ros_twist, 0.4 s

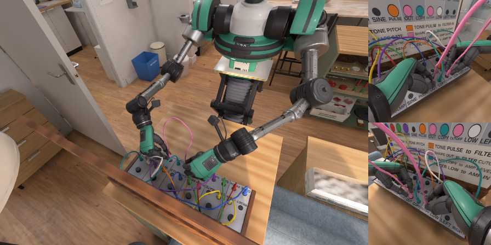R 630 -107 91, -16 59 -79, 98 22 -4, 0, tips 13 37 125, 17 56 127, 7 45 63, -10 43 56, -22 42 51. L 630 -23 93, -15 -63 -76, -97 23 -1, 0, tips 17 -37 124, 17 -54 125, 6 -44 71, -10 -40 63, -21 -40 56. Base. Camera 877 145 635, -57 -37 -73, -46 88 -8

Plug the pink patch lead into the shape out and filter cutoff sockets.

right_twist: {linear: {x: 0.000, y: 0.000, z: 0.000}, angular: {x: 0.00, y: 0.00, z: 0.00}}
right_gripper: {position: 0.000}
right_thumb: {thumb_x: 0.000, thumb_y: 0.000, thumb_z: 0.000}
right_index: {index_x: 0.000, index_y: 0.000, index_z: 0.000}
right_middle: {middle_x: 0.000, middle_y: 0.000, middle_z: 0.000}
right_ring: {ring_x: 0.000, ring_y: 0.000, ring_z: 0.000}
right_little: {little_x: 0.000, little_y: 0.000, little_z: 0.000}
left_twist: {linear: {x: 0.003, y: 0.001, z: -0.016}, angular: {x: 0.00, y: 0.00, z: 0.00}}
left_gripper: {position: 0.000}
left_thumb: {thumb_x: 0.000, thumb_y: 0.000, thumb_z: 0.000}
left_index: {index_x: 0.000, index_y: 0.000, index_z: 0.000}
left_middle: {middle_x: 0.000, middle_y: 0.000, middle_z: -0.005}
left_ring: {ring_x: 0.000, ring_y: 0.000, ring_z: -0.003}
left_little: {little_x: -0.001, little_y: 0.000, little_z: -0.003}
cmd_vel: {linear: {x: 0.000, y: 0.000}, angular: {z: 0.000}}
